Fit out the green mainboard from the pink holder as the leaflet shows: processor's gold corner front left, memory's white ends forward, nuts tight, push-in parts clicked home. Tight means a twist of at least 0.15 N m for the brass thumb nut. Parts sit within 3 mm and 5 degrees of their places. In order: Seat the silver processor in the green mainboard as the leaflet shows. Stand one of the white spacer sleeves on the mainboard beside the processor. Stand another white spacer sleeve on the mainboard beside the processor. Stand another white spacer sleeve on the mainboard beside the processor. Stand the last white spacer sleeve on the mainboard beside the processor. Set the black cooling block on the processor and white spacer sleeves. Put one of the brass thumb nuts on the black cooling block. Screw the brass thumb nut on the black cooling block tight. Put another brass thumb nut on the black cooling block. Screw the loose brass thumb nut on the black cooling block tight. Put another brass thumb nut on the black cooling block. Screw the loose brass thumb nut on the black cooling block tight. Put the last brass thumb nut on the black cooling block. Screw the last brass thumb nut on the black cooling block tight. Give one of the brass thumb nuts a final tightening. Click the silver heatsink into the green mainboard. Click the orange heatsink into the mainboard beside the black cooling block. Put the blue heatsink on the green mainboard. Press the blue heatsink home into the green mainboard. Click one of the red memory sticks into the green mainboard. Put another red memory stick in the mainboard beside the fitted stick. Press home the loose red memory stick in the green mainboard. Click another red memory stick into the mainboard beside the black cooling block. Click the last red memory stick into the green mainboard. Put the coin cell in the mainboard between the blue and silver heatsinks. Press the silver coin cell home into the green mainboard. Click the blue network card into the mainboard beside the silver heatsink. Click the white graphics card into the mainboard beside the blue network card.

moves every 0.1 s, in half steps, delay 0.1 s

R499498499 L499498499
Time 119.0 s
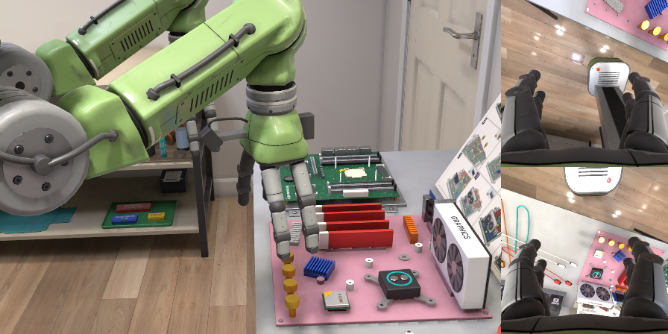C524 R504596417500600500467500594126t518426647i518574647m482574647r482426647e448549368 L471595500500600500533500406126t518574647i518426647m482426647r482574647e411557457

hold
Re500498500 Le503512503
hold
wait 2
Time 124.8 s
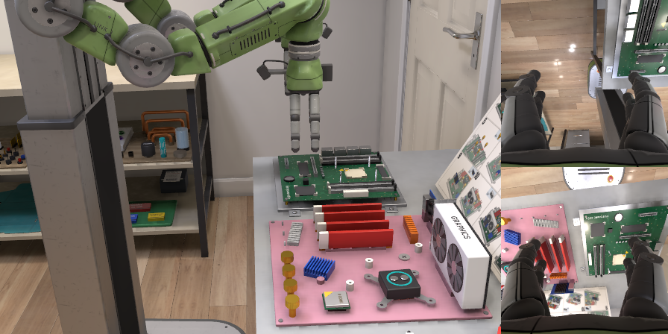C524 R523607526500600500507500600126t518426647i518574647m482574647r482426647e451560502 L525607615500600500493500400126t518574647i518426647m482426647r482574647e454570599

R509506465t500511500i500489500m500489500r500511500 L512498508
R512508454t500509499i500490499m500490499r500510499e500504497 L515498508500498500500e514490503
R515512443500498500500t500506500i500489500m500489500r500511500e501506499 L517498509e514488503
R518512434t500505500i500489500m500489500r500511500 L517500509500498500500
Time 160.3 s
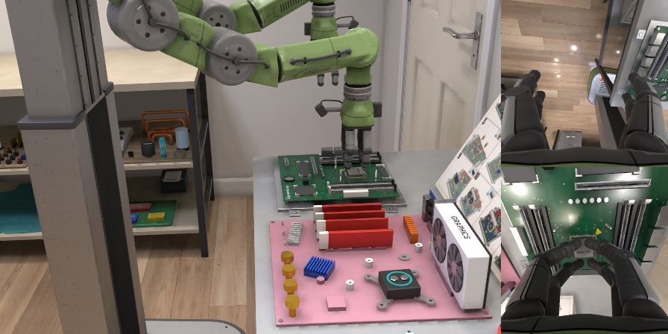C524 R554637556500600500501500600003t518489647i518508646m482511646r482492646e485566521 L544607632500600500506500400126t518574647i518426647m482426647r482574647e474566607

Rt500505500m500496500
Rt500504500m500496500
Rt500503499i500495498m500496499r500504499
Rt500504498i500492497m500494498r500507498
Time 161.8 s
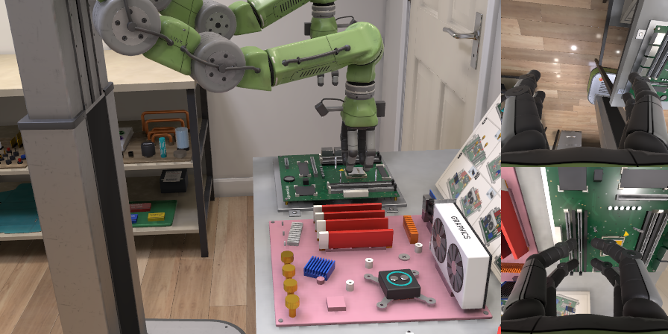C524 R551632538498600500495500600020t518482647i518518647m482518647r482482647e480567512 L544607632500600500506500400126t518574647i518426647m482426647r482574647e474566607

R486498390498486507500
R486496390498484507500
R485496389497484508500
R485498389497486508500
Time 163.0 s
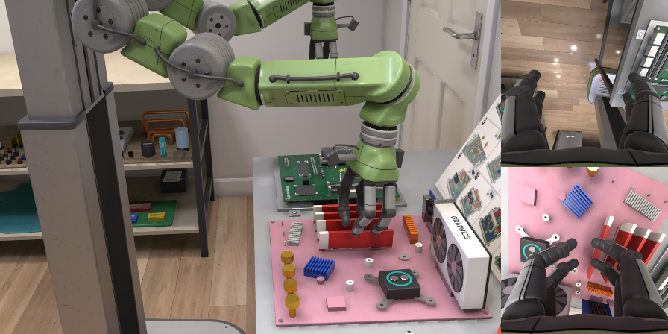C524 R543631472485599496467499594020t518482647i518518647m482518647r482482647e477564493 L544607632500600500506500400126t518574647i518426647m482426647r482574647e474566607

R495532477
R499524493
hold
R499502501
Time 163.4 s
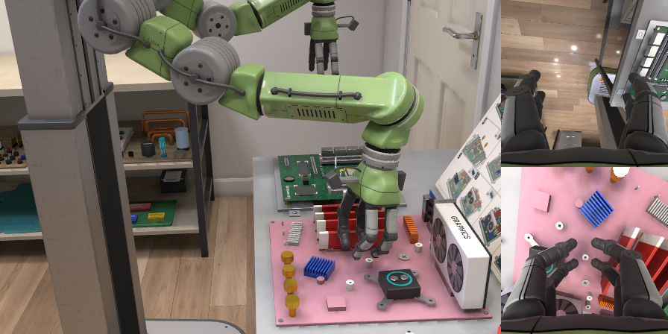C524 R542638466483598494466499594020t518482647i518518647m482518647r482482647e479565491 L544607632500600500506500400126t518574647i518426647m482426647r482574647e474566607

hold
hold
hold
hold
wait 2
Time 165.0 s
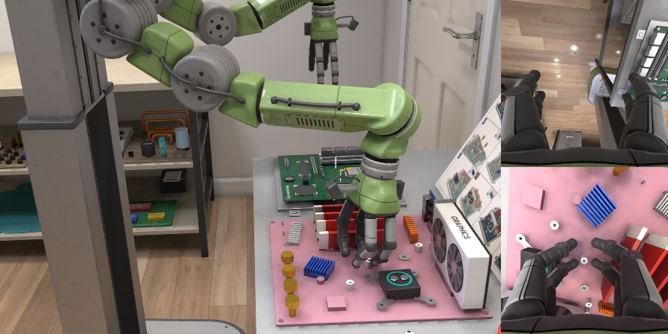C524 R542642466484598494465500594020t518482647i518518647m482518647r482482647e479568491 L544607632500600500506500400126t518574647i518426647m482426647r482574647e475567607

R497504500
hold
hold
Rt500503500i500496500m500496500r500503500
Rt500505500i500494500m500494500r500505500
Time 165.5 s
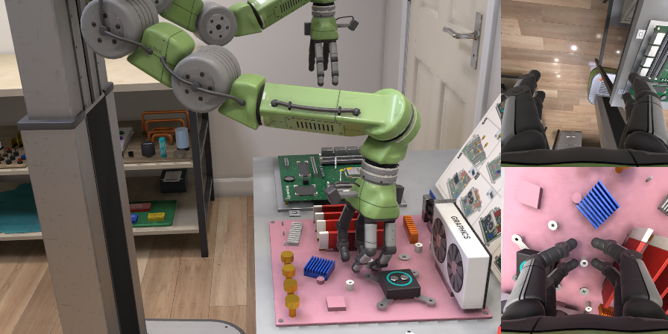C524 R542644466484598494465500594020t518482647i518518647m482518647r482482647e479568491 L544607632500600500506500400126t518574647i518426647m482426647r482574647e475567607

Rt500505500i500494500m500494500r500505500
Rt500505500i500494500m500494500r500505500
Rt500505500i500494500m500494500r500505500
Rt500505500i500494500m500499499r500500499
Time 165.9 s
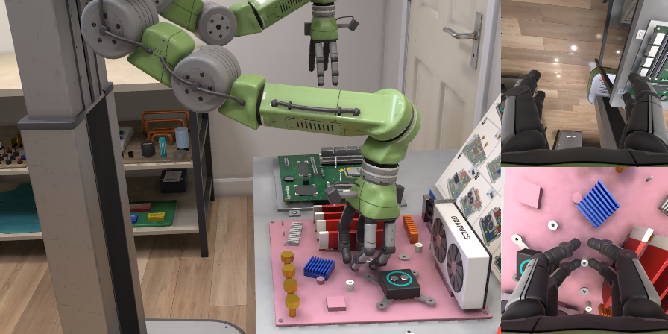C524 R542644466484598494465500594008t518488647i518512647m482513647r482486647e479568491 L544607632500600500506500400126t518574647i518426647m482426647r482574647e475567607

Rt500505500i500494499r500500499
Ri500498499m500496499r500503499
Rt500503498i500494497m500491497r500508498
Rt500506496i500489494m500485494r500514495
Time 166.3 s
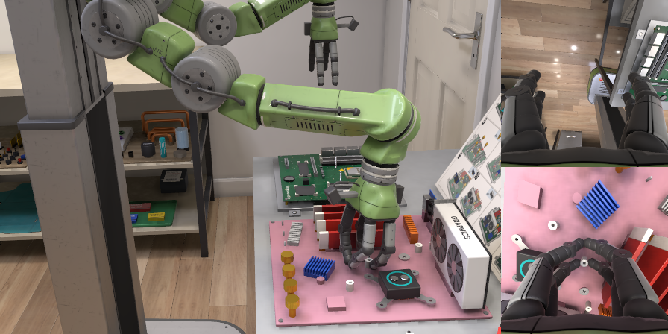C524 R542644466484598494465500594000t518493647i518507647m482512647r482486647e479568491 L544607632500600500506500400126t518574647i518426647m482426647r482574647e475567607

Ri500490495m500487495r500513495
Rt500501499i500496498m500493497r500507497
Rr500507498
R499496501
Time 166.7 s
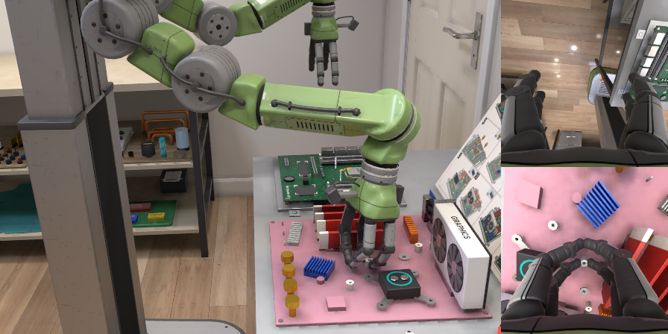C524 R542644466484598494465500594000t518493646i518505646m482511647r482487647e479568491 L544607632500600500506500400126t518574647i518426647m482426647r482574647e475567607

R499480501
R500464508
R503448527501496499500
R509440549500488500500
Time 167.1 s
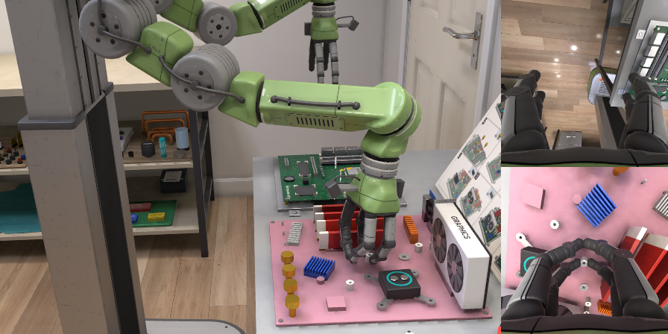C524 R542640467484599494465500594000t518492646i518505646m482511647r482487647e478568491 L544607632500600500506500400126t518574647i518426647m482426647r482574647e475567607

R517446574500478500500
R521458594500472500500
R522472604501466501500
R525480604501462501500
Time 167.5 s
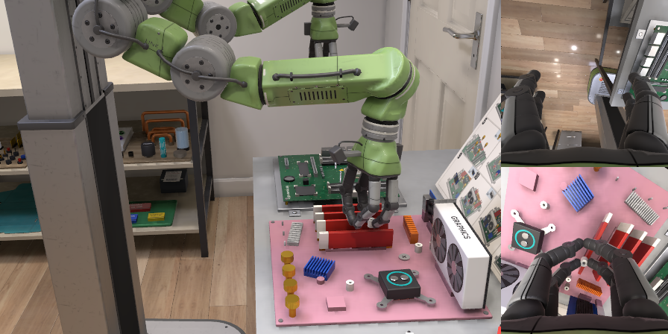C524 R545630481486599492452501588000t518492646i518505646m482511647r482487647e478565496 L544607632500600500506500400126t518574647i518426647m482426647r482574647e475567607

R524490603501462501500
R524494600500462500500
R524498600501462499500
R524498600501460499500
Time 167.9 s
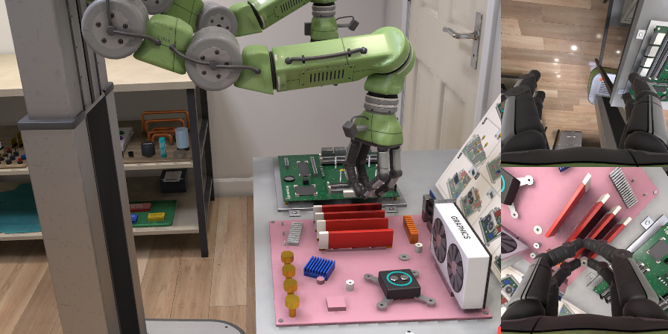C524 R551627502487598487430500572000t518492646i518505646m482511647r482487647e482563503 L544607632500600500506500400126t518574647i518426647m482426647r482574647e475567607

R524498603503462500500
R527496606501462499500
R525498604501466499500
R521500597501472499500
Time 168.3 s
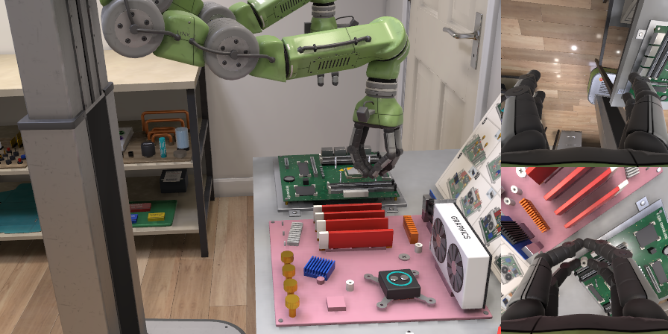C524 R557627524491598485413500550000t518492646i518505646m482511647r482487647e488560512 L544607632500600500506500400126t518574647i518426647m482426647r482574647e475567607

R518506579501478499500
R513514559501484499500
R506522530
R501522510i500497499
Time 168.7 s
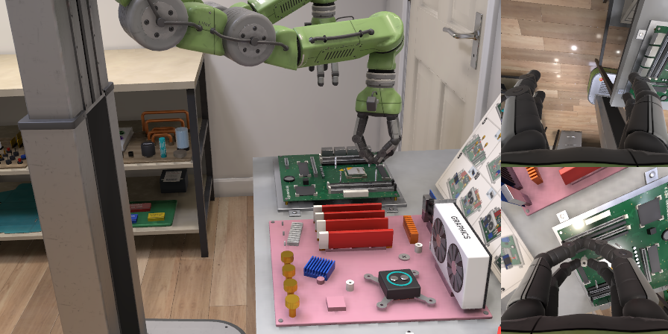C524 R561629541494598483406500534000t518492646i518505646m482511647r482487647e495557521 L544607632500600500506500400126t518574647i518426647m482426647r482574647e474567607

R499514496
R499504496
hold
hold
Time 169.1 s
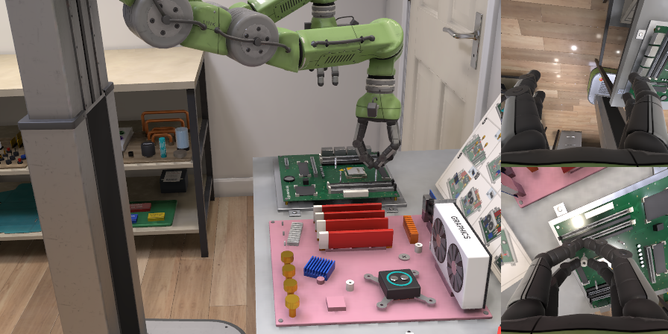C524 R562632542494598483406500534000t518492646i518506646m482511647r482487647e495558522 L544607632500600500506500400126t518574647i518426647m482426647r482574647e474567607

hold
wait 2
R499498496
hold
hold
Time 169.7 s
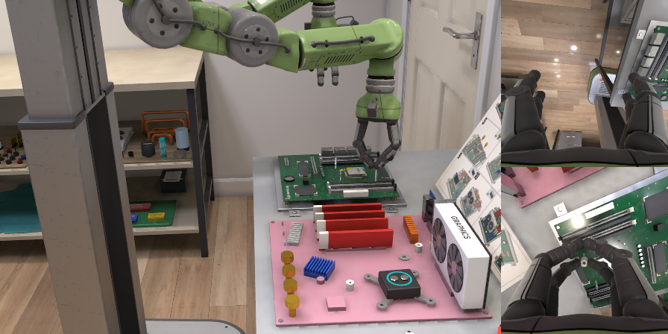C524 R562632542494598484406500534000t518492646i518506646m482511647r482487647e495558522 L544607632500600500506500400126t518574647i518426647m482426647r482574647e474567607

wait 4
R499506499
R499516499
R497526500
R497530500
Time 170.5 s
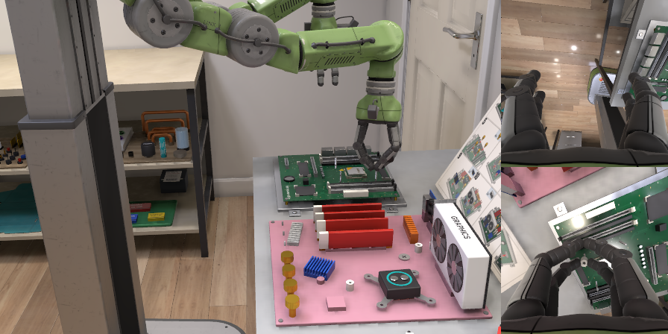C524 R562634542494598483406500534000t518492646i518506646m482511647r482487647e496559522 L544607632500600500506500400126t518574647i518426647m482426647r482574647e474567607

R497530497
R497524497
R496514498
hold
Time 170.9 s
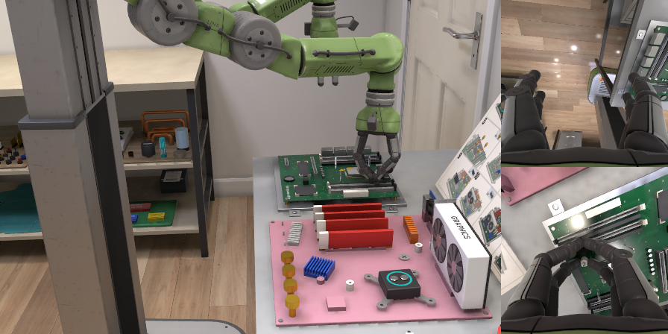C524 R562640542494598483406500534000t518492646i518506646m482511647r482487647e496560522 L544607632500600500506500400126t518574647i518426647m482426647r482574647e474567607

R499500499
hold
hold
hold
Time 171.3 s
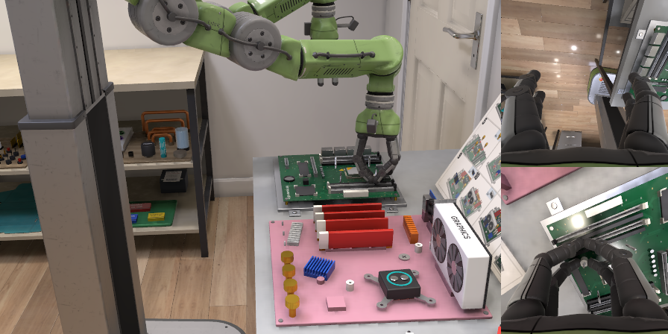C524 R562641542494598484406500534000t518492646i518506646m482511647r482487647e497560522 L544607632500600500506500400126t518574647i518426647m482426647r482574647e474567607

Rm500493498
Rt500499500i500500499m500496498r500504498
Rt500494500i500506500m500502499r500500499
Rt500491501i500511501m500505500r500497500
Rm500505500r500496500
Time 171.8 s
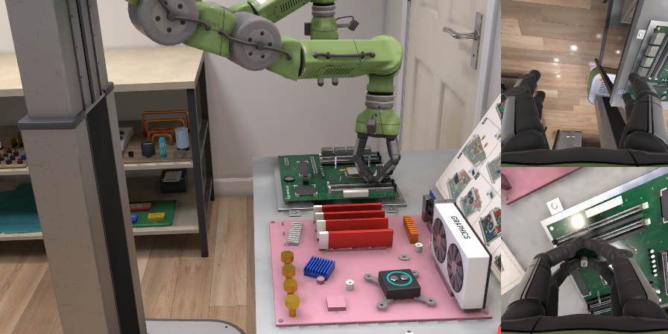C524 R562641542494598484406500534001t518490646i518507646m482512647r482486647e497560522 L544607632500600500506500400126t518574647i518426647m482426647r482574647e474567607

Rm500504500
hold
hold
hold
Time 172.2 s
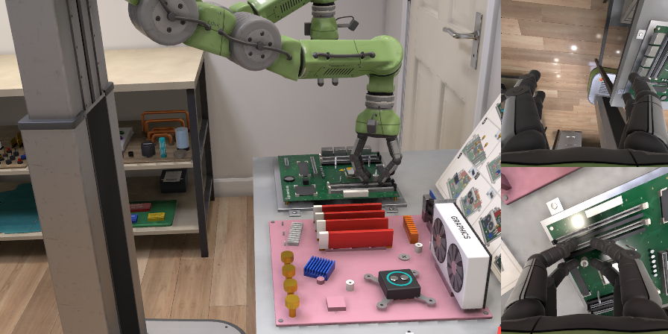C524 R562641542494598484406500534018t518483647i518517647m482517647r482483647e497560522 L544607632500600500506500400126t518574647i518426647m482426647r482574647e474567607

hold
R496480493t500499500i500501500m500501500e499490496 Le503502500
R494462484500498500500
R488458460500494500500
R479464433501488501500
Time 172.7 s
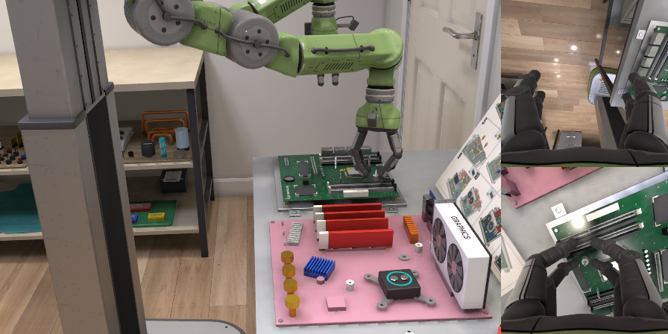C524 R561635539495599484405501532019t518482647i518517647m482518647r482483647e494560520 L544607632500600500506500400126t518574647i518426647m482426647r482574647e475567607

R471474407501484501500
R469486390499480501500
R467494384499476501500
R468496385499474501500
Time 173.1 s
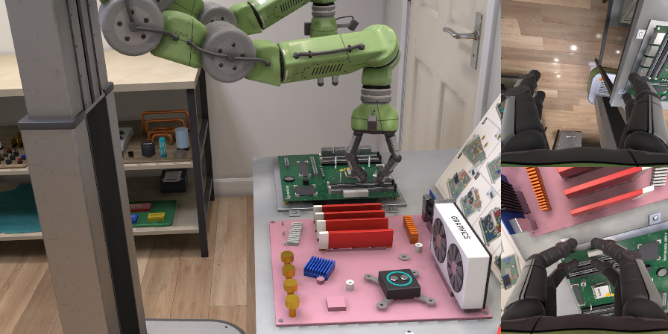C524 R556631521497599484402500521019t518482647i518517647m482518647r482483647e485562512 L544607632500600500506500400126t518574647i518426647m482426647r482574647e475567607

R468498385499474501500
R470498387497474500500
R470496387497472500500
R468496385499472501500
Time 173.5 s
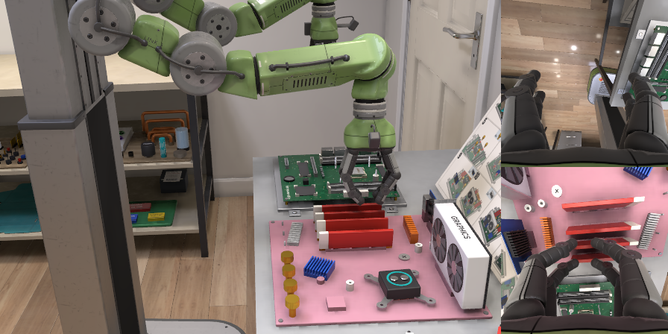C524 R550631498500599483400500502019t518482647i518517647m482518647r482483647e474565503 L544607632500600500506500400126t518574647i518426647m482426647r482574647e475567607

R470496384499472501500
R470498387497474500500
R469498390499474499500
R469498390499476499500
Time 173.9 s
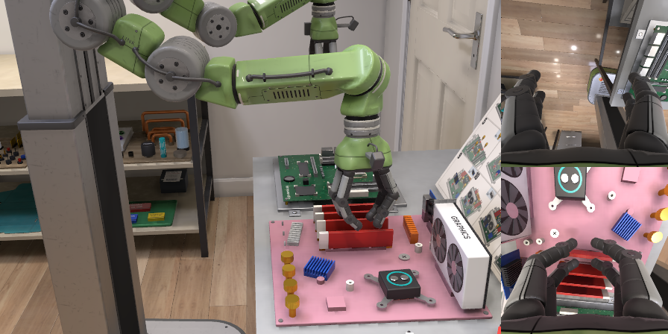C524 R543630472504599484402501480019t518482647i518517647m482518647r482483647e465565497 L544607632500600500506500400126t518574647i518426647m482426647r482574647e475567607

R469500393499478501500
R470508400499482501500
R478520420497486500500
R484534444497490500500
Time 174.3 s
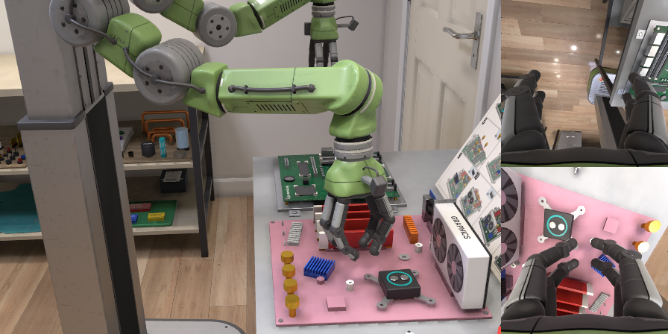C524 R538631453506599485405500468019t518482647i518517647m482518647r482483647e464565493 L544607632500600500506500400126t518574647i518426647m482426647r482574647e475567607

R490534471
R496526490
R497514500
hold
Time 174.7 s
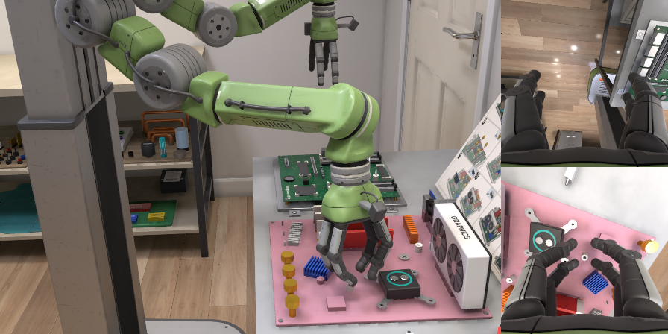C524 R537638447506599484406500465019t518482647i518517647m482518647r482483647e464567491 L544607632500600500506500400126t518574647i518426647m482426647r482574647e475567607

R499500501
hold
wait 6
R497498503
hold
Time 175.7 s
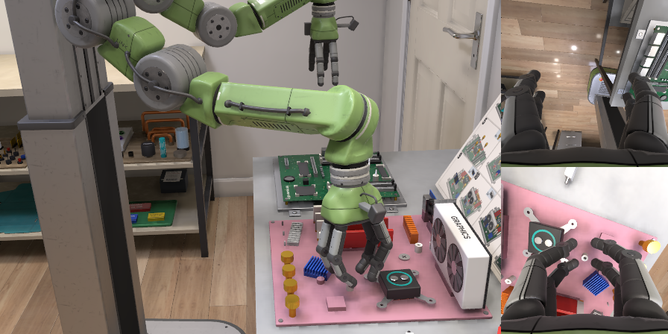C524 R537638448506598484406500465019t518482647i518517647m482518647r482483647e464568492 L544607632500600500506500400126t518574647i518426647m482426647r482574647e475567607

hold
hold
R499514501
R499528501
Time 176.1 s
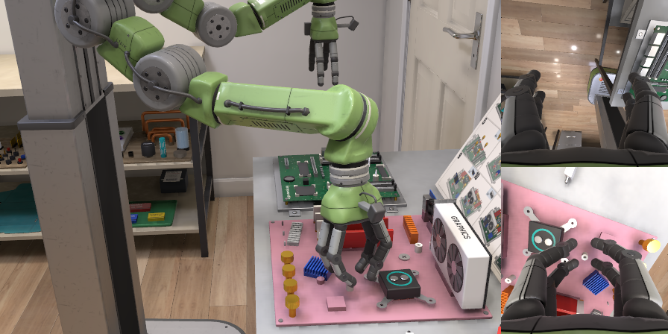C524 R537638448506598483406500465019t518482647i518517647m482518647r482483647e464568492 L544607632500600500506500400126t518574647i518426647m482426647r482574647e475567607

R497530503
R499522501501500499500
R497514500
hold
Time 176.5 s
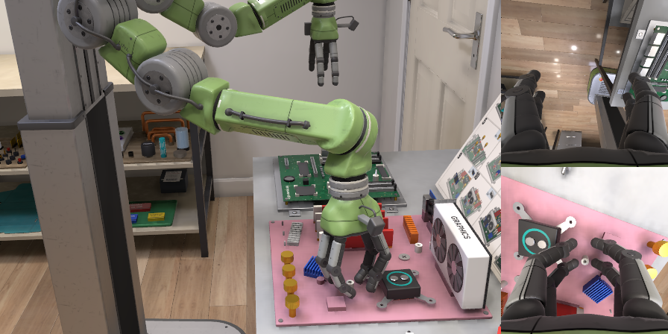C524 R536644448506599484406500465019t518482647i518517647m482518647r482483647e464569491 L544607632500600500506500400126t518574647i518426647m482426647r482574647e475567607

hold
R499498501
Rt500504500i500496500m500497500r500503500
Rt500506500i500494500m500495500r500506500
Rt500506500i500494500m500495500
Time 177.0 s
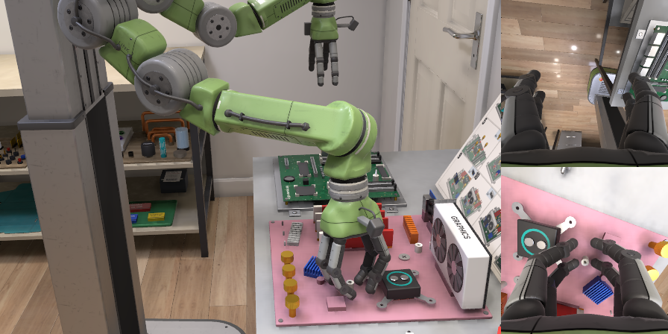C524 R536644448506599484406500465013t518486647i518515647m482516647r482485647e464569491 L544607632500600500506500400126t518574647i518426647m482426647r482574647e475567607

Rt500506500i500494500m500495500r500506500
Rt500506500i500494500m500495500r500506500
Rt500506500i500494500m500499500r500501500
Rt500502499i500497499m500496499r500504498
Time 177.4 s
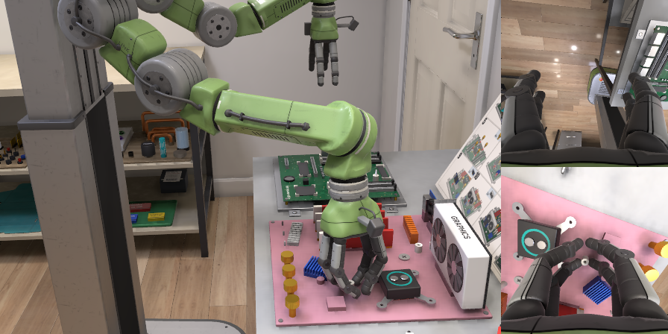C524 R537644448506599484406500465000t518493647i518508647m482513648r482488648e464569491 L544607632500600500506500400126t518574647i518426647m482426647r482574647e475567607

Rt500504497i500493496m500491496r500510495
Rt500507495i500488493m500485493r500516493
Rt500507496m500486494r500514494
Rt500501500i500498499m500494498r500506498
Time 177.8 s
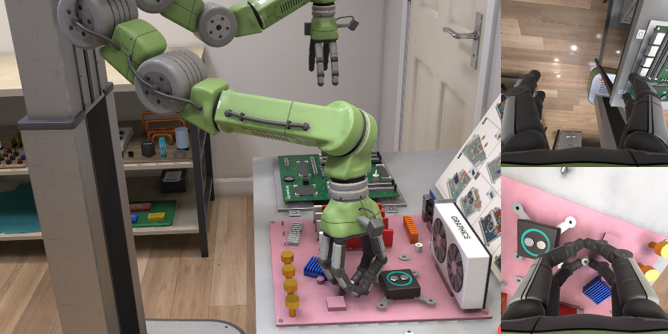C524 R536644448506599484406500465000t518494645i518506645m482512646r482490646e464569491 L544607632500600500506500400126t518574647i518426647m482426647r482574647e475567607

R497496500
R500482503
R501464510i500498499
R507452531
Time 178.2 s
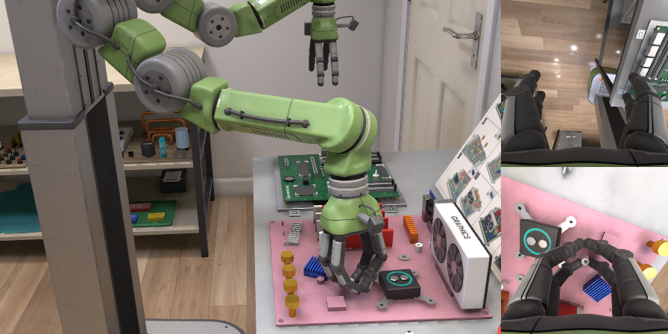C524 R537642449506599484406501465000t518493646i518506646m482513647r482490647e464569492 L544607632500600500506500400126t518574647i518426647m482426647r482574647e475567607

R510450556
R518458581t500502499i500497499
R521470600
R524482609
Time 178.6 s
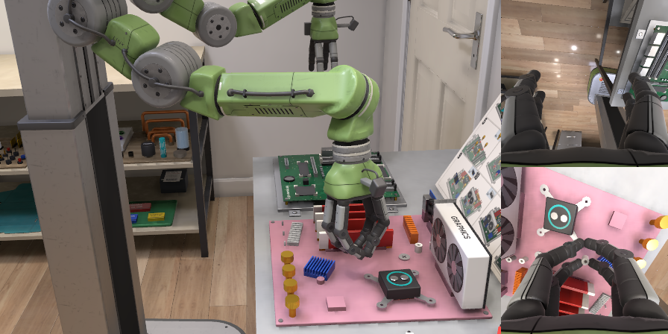C524 R540633462507598484406501465000t518493646i518507646m482513647r482490647e462567495 L544607632500600500506500400126t518574647i518426647m482426647r482574647e475567607

R524488609
R525492610
R526494609
R526494609
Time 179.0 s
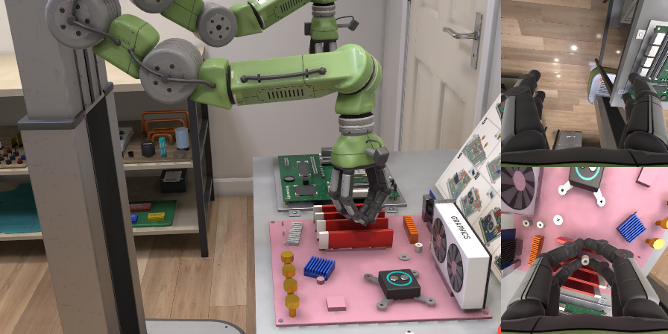C524 R545631484506598483406500465000t518494646i518507646m482513647r482490647e464567499 L544607632500600500506500400126t518574647i518426647m482426647r482574647e475567607

R524496609
R525494610
R525494610
R525494610
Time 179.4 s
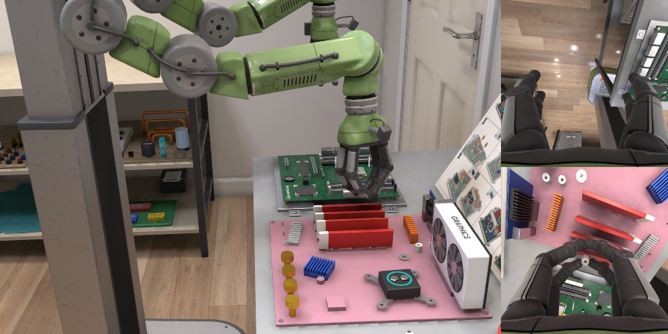C524 R551630507506598483406500465000t518494646i518507646m482513647r482490647e470566504 L544607632500600500506500400126t518574647i518426647m482426647r482574647e475567607

R524496609
R524494609
R524494609
R524492609
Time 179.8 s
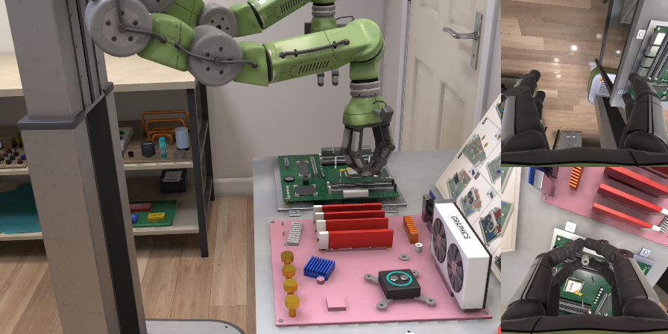C524 R557629530506598483406500465000t518494646i518507646m482513647r482490647e479564512 L544607632500600500506500400126t518574647i518426647m482426647r482574647e475567607

R524492609
R524494603
R521496594
R518504576
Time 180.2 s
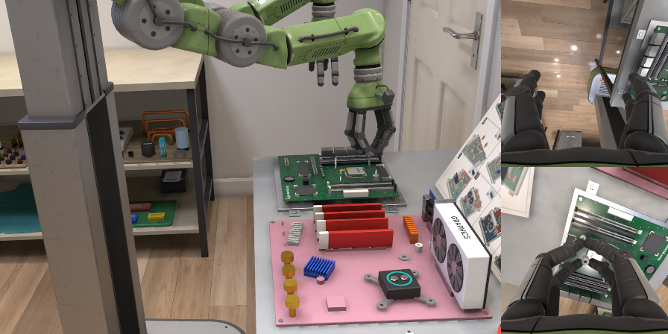C524 R562628552506598483406500465000t518493646i518507646m482513647r482490647e490559524 L544607632500600500506500400126t518574647i518426647m482426647r482574647e475567607

R512512557501500499500
R506520530
R501520510
R497514497
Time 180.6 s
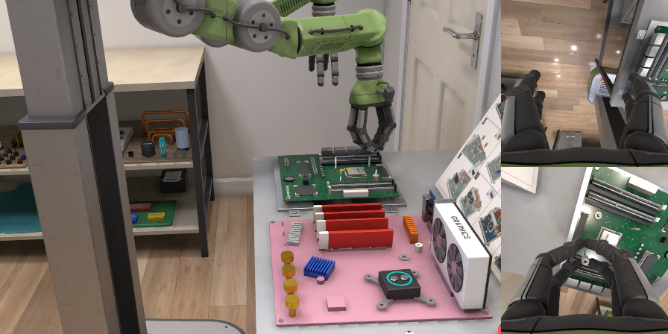C524 R565631563506598483406500466000t518493646i518507646m482513647r482490647e496554532 L544607633500600500506500400126t518574647i518426647m482426647r482574647e475567607

R499504496
hold
hold
hold
hold
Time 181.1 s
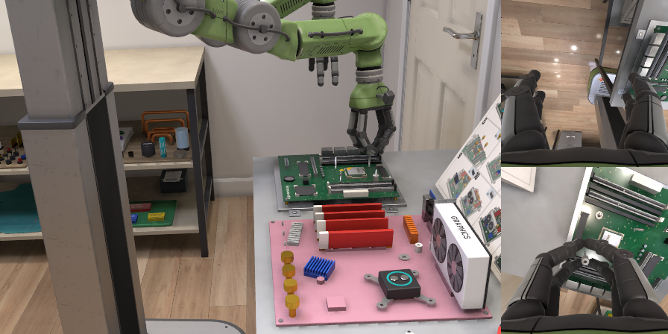C524 R565632562506598484406500465000t518493646i518507646m482513647r482490647e497555532 L544607632500600500506500400126t518574647i518426647m482426647r482574647e475567607

R497498497
hold
R499498496
hold
hold
